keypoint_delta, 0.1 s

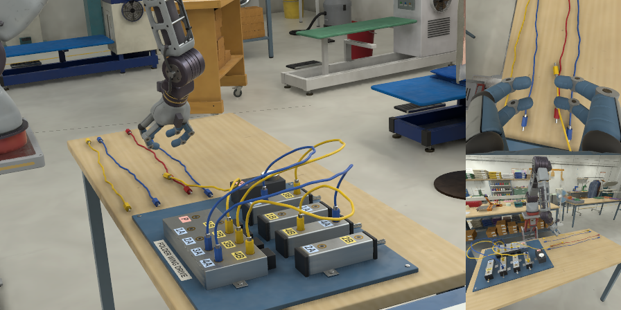R -220 548 1797, -33 84 43, 87 8 49, 32, tips 18 -24 131, 18 24 131, -18 24 130, -18 -25 130. Base. Camera 661, -2 31 95, 100 7 0

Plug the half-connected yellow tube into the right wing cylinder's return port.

R500541512504486531498481523i500500500m500500500r500500500 B500500500
